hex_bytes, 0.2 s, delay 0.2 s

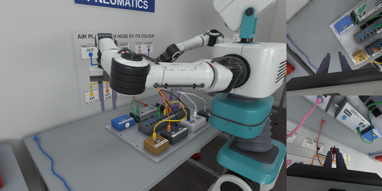R -8 278 1035, -65 73 23, -35 -1 -94, 13. L -141 291 682, 0 100 0, 96 0 29, 36. Base. Camera 462, 0 33 94, 100 -1 0

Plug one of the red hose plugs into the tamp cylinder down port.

A2A8468307D47F47FAFFF800800800800800800B8C800800800
